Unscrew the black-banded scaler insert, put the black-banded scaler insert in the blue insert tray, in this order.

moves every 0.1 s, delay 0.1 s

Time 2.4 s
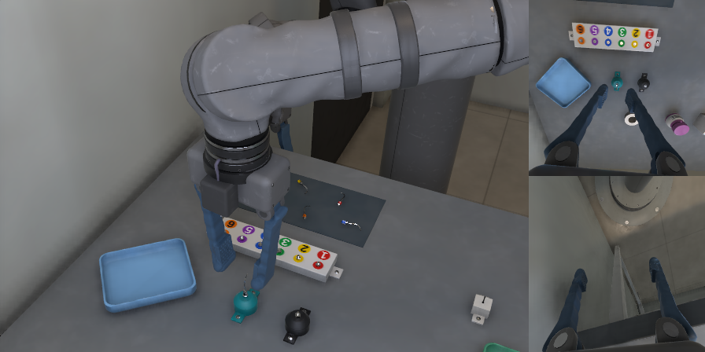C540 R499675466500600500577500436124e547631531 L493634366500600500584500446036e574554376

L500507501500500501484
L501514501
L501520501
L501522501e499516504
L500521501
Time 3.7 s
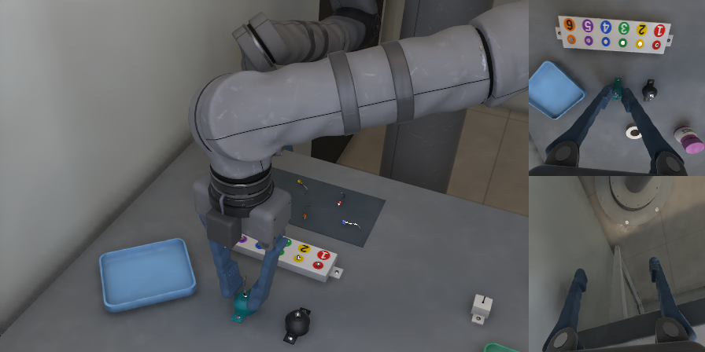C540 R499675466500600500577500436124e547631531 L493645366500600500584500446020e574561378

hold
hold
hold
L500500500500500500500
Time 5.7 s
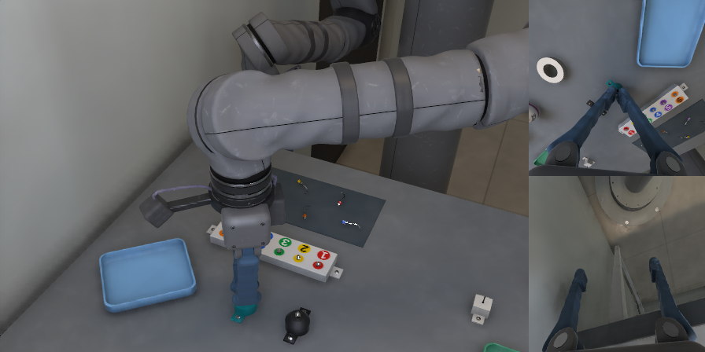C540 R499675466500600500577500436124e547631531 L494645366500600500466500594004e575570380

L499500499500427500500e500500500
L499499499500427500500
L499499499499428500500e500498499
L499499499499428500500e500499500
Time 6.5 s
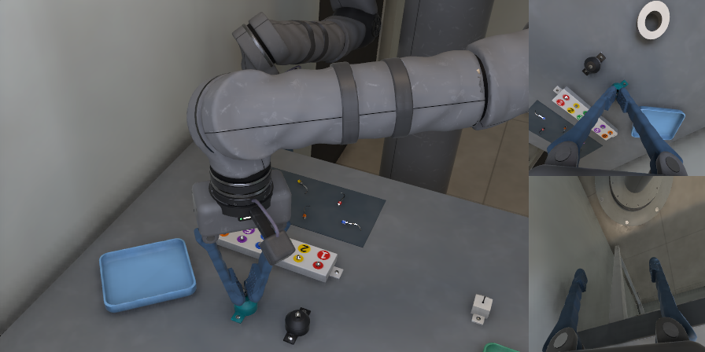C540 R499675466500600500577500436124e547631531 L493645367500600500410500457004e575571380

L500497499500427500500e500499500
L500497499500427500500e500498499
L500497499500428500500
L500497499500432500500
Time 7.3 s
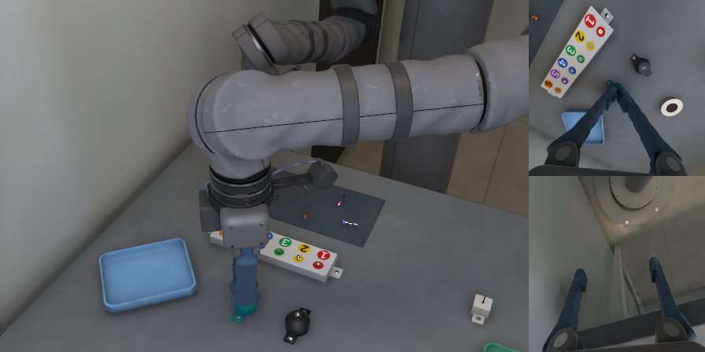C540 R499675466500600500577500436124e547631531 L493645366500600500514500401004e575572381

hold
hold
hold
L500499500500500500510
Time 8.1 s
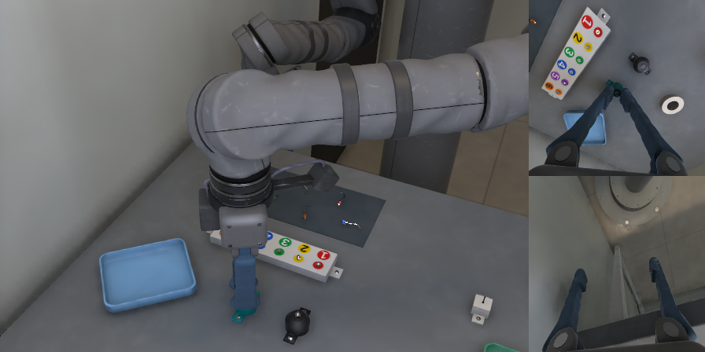C540 R499675466500600500577500436124e547631531 L493645366500600500494500400016e575571381

L501501500500569500500
L501501500500571500500
L500500500500572500500
L500500500500572500500
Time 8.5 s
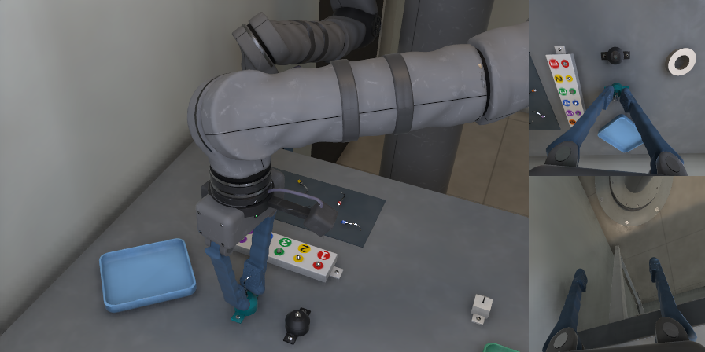C540 R499675466500600500577500436124e547631531 L493645366500600500424500435014e575567379

L500500500500572500500
L500500500500572500500
L500500500500572500500
L500500500500572500500
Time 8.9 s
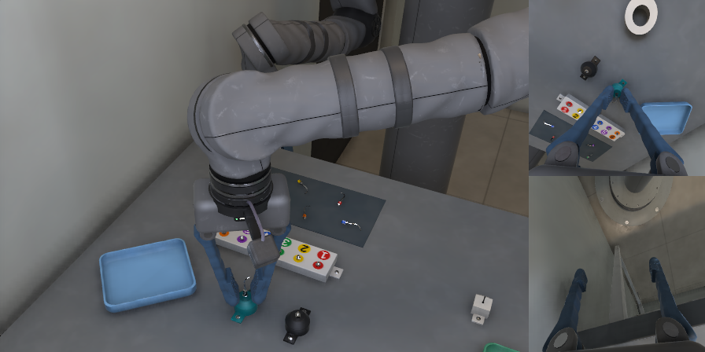C540 R499675466500600500577500436124e547631531 L493645366500600500403500523014e574563378

L500500500500571500500
L500499500500571500500
L500500500500572500500
L500500500500572500500
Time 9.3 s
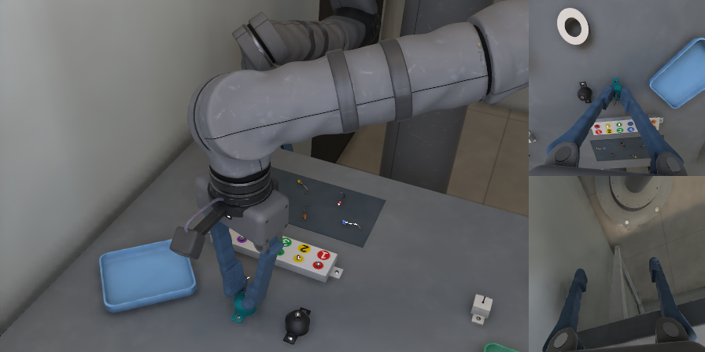C540 R499675466500600500577500436124e547631531 L493645366500600500442500581014e574559378

L500500500500572500500
L500500500501572500500
L500500500501572500500
L500500499500572500500e499496500
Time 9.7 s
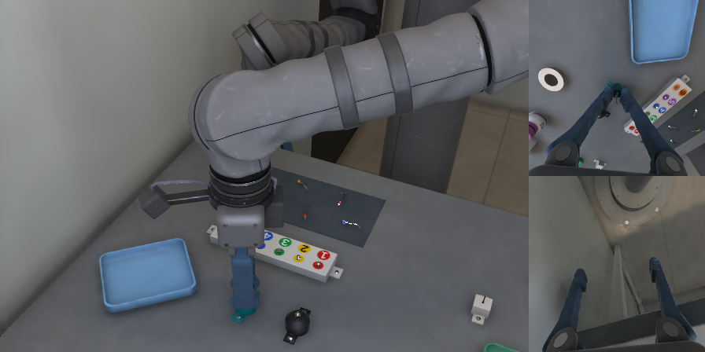C540 R499675466500600500577500436124e547631531 L493645366500600500520500598014e573556378

L500500500500572500500
L500500500500572500500
L500500500500571500500
L500499500500571500500
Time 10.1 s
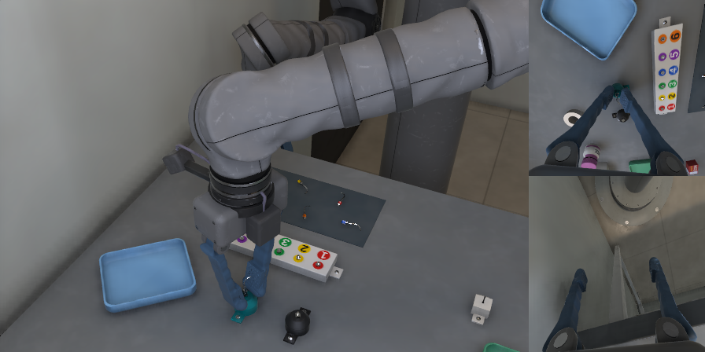C540 R499675466500600500577500436124e547631531 L493645366500600500586500551014e572555378

L500500500500572500500
L500500500500572500500
L500500500500569500486
L500499500500552500500
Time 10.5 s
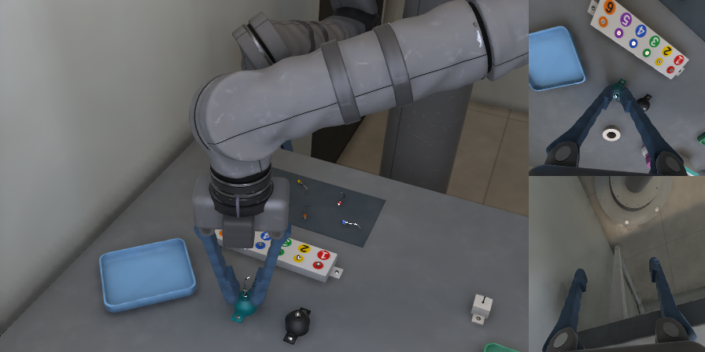C540 R499675466500600500577500436124e547631531 L493645366500600500596500472014e572553378

L500500500500532500500
hold
L500501500500501500500
L500500500500478500500
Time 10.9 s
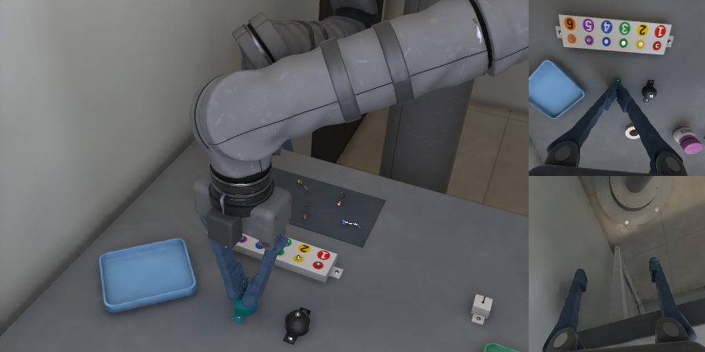C540 R499675466500600500577500436124e547631531 L493645366500600500585500447004e571552378

L500500500500455500500
L500500500500438500500
L500500500500430500500
L500500500501428500500
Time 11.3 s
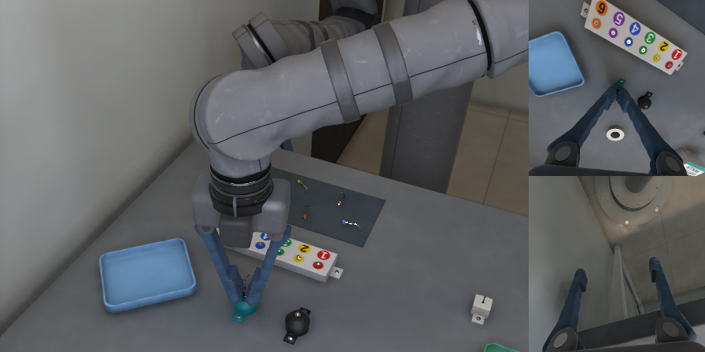C540 R499675466500600500577500436124e547631531 L494645366500600500600500504004e572553378

L500500500500428500500e503510500
L500500500500428500500
L499500500500427500500
L499500500500427501500
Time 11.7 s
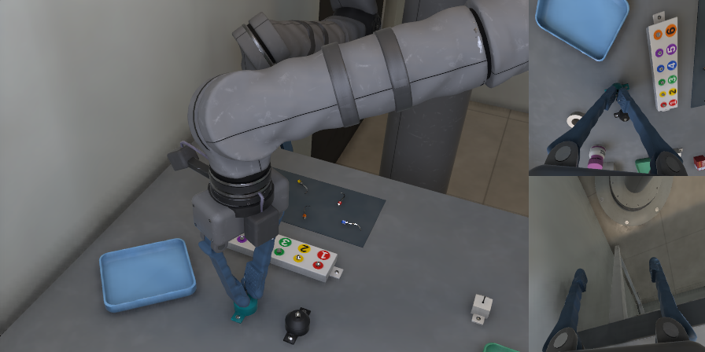C540 R499675466500600500577500436124e547631531 L494645366500600500564500577004e572556378

L499500500500427501500
L499500500500428500500
L499500500500428500500
L499500500500428500500
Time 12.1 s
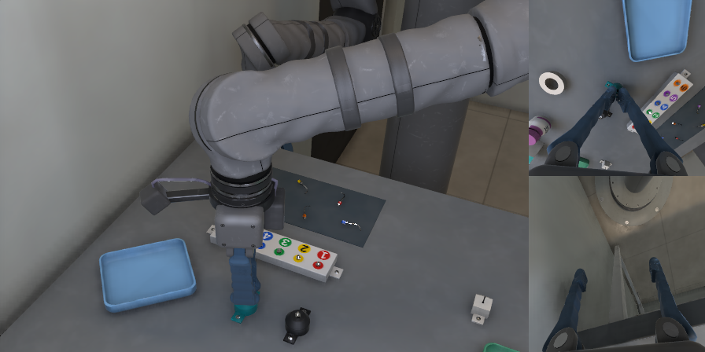C540 R499675466500600500577500436124e547631531 L494645366500600500486500599004e573558378

L499500500500427500500
L499500500500427500500
L499500499500427500500
L499500499500428500500
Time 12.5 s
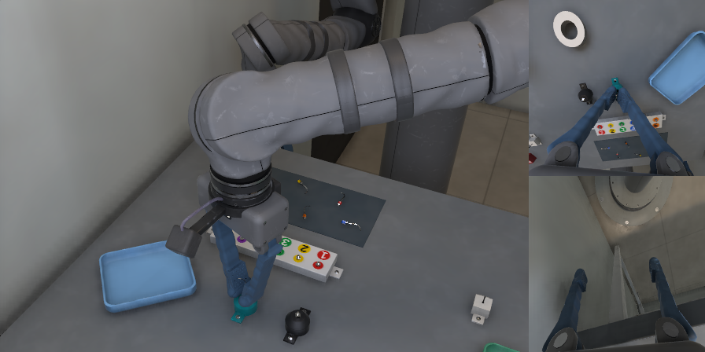C540 R499675466500600500577500436124e547631531 L494645366500600500417500556004e574561378

L499499499500428500500e503512502
L499499499500428500500
L500498499500427500500
L500498499500427500500
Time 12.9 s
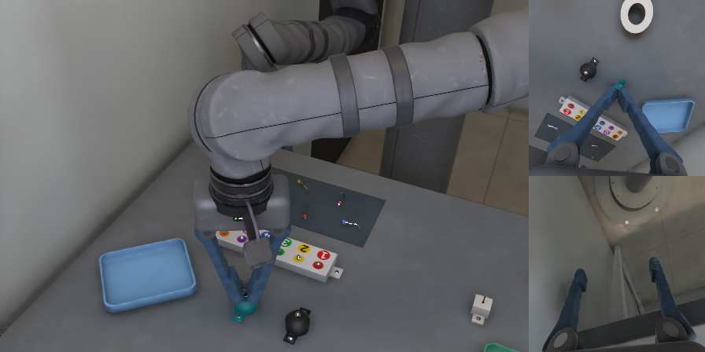C540 R499675466500600500577500436124e548631531 L494645366500600500403500476004e575565379

L500498499500427500500
L500498500500428500500
L500498500500428500500
L500498500500428500500
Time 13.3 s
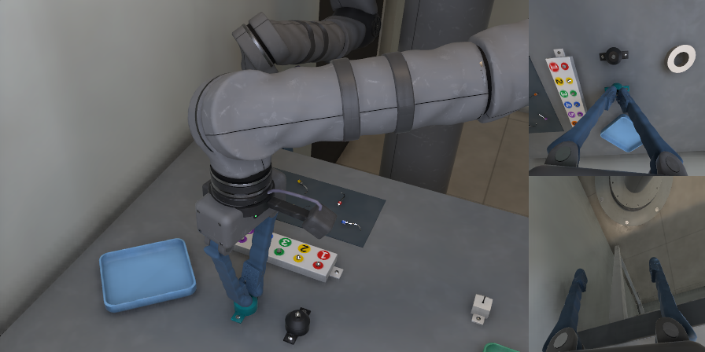C540 R499675466500600500577500436124e548631531 L494645366500600500452500412004e575568379

L500498500500431500500
L500498500500450500500
hold
L500498500500490500500
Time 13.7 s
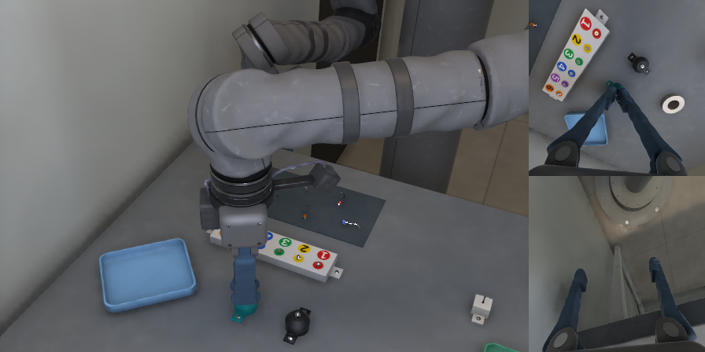C540 R499675466500600500577500436124e547631531 L494645366500600500513500401004e576571380

hold
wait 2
L500499500500500500510
L500500500500504500508
L500500500500523500500
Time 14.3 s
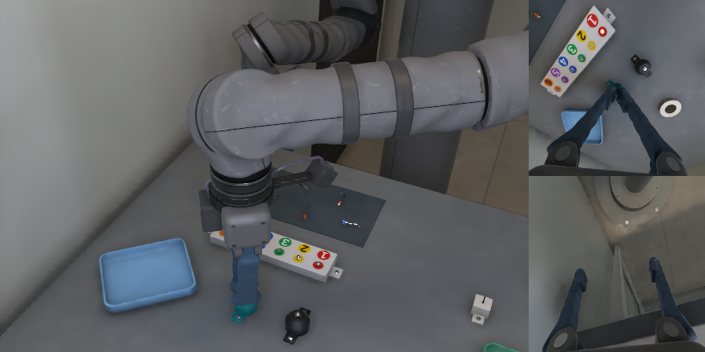C540 R499675466500600500577500436124e547631531 L494645366500600500515500401004e575571380

L500500500500546500500
L500501500500562500500
L500501500500569500500
L500500500500571500500e499491498
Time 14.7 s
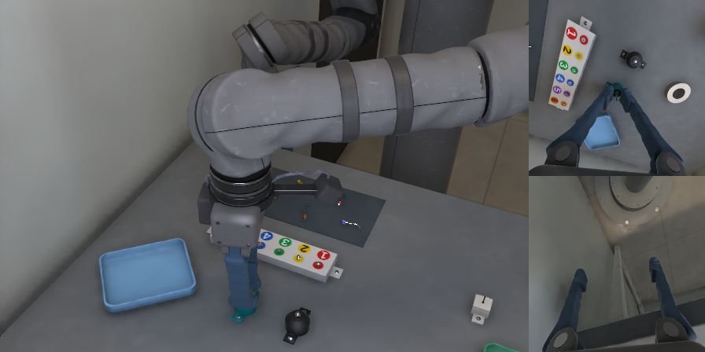C540 R499675466500600500577500436124e548631531 L493645366500600500466500406014e575568379

L501500500500572500500
L500500500500572500500
L500500500500572500500
L500500500500572500500
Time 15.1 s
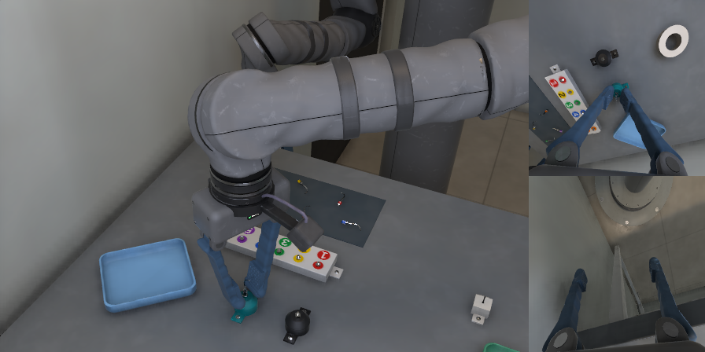C540 R499675466500600500577500436124e548631531 L493645366500600500408500461014e575565379

L500500500500572500500
L500500500500572500500
L500500500500571500500
L500500500500571500500
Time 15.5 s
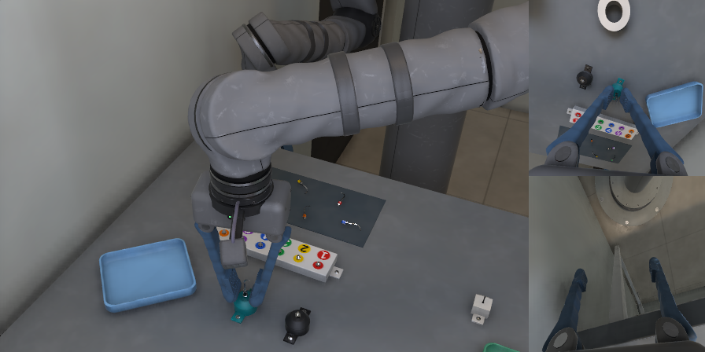C540 R499675466500600500577500436124e547631531 L493645366500600500409500542014e574561378

L500500500500572500500
L500500500500572500500
L500500500500572500500
L500500500500572500500
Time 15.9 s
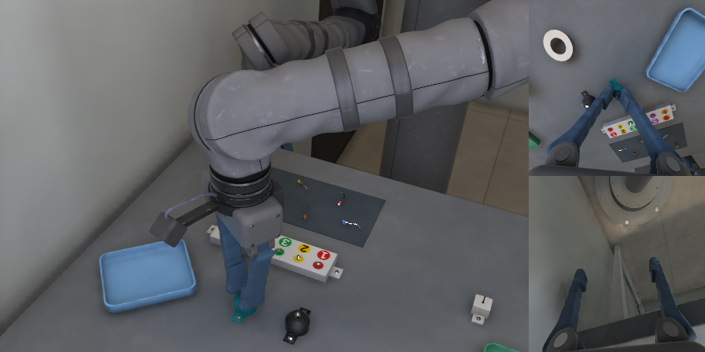C540 R499675466500600500577500436124e547631531 L493645366500600500469500595014e573558378

L500499500500572500500
L500500500500572500500e499496500
L500500500500572500500
L500500500500572500500
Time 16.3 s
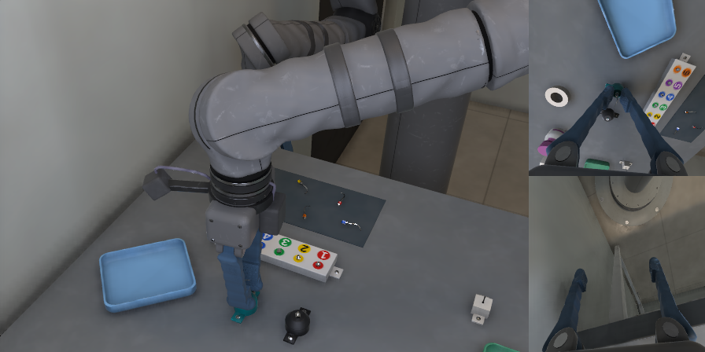C540 R499675466500600500577500436124e547631531 L493645366500600500549500587014e573556378

L500499500500572500500
L500500500500571500500
L500500500500571500500
L500500500500572499500
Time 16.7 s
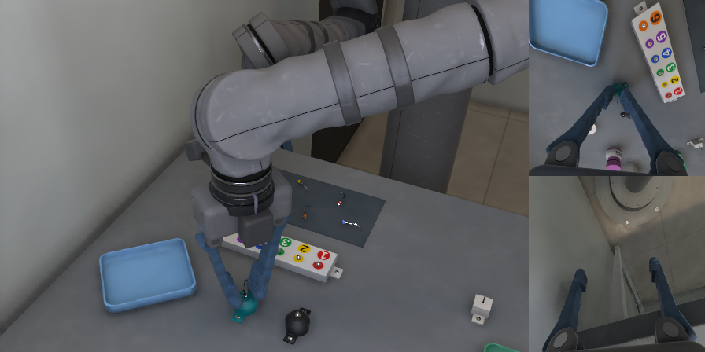C540 R499675466500600500577500436124e547631531 L493645366499600500597501523014e572553378

L500500500500569499486
L500500500500552500500
L500500500500532500500
hold
